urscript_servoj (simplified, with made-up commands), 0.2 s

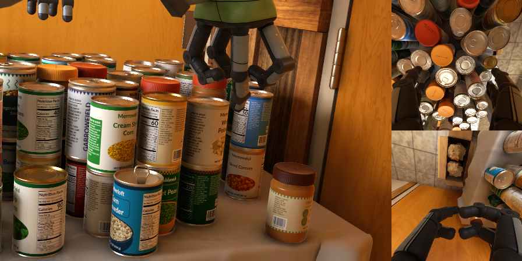R joints -28 34 20 63 126 135 52, 610 66 272, 20 5 -98, -24 97 0, 0, tips 0 -1 147, 18 11 108, -18 11 108, -18 -11 108. L joints 35 -4 96 25 71 -160 126, 447 453 342, 0 0 -100, 0 -100 0, 126, tips 18 74 147, 18 -74 147, -18 -74 147, -18 74 147. Torso joints 768. Camera 309 -477 375, 41 88 -23, 91 -40 10
right: servoj([-0.4821, 0.5986, 0.3574, 1.1048, 2.2068, 2.3618, 0.9079])
right: rq_move(255)
right: set_thumb([0.000, -0.001, 0.147])
right: set_index([0.018, 0.011, 0.108])
right: set_middle([-0.018, 0.011, 0.108])
right: set_ring([-0.018, -0.011, 0.108])
left: servoj([0.6086, -0.0674, 1.6726, 0.4396, 1.2335, -2.7948, 2.1951])
left: rq_move(0)
left: set_thumb([0.018, 0.074, 0.147])
left: set_index([0.018, -0.074, 0.147])
left: set_middle([-0.018, -0.074, 0.147])
left: set_ring([-0.018, 0.074, 0.147])
set_torso([0.768])

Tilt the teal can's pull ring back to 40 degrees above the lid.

right: servoj([-0.5361, 0.5092, 0.3422, 1.2255, 2.2923, 2.2136, 0.9237])
right: set_thumb([0.000, 0.000, 0.147])
right: set_middle([-0.018, 0.011, 0.109])
right: set_ring([-0.018, -0.011, 0.109])
left: servoj([0.6073, -0.0667, 1.6713, 0.4403, 1.2325, -2.7939, 2.1953])
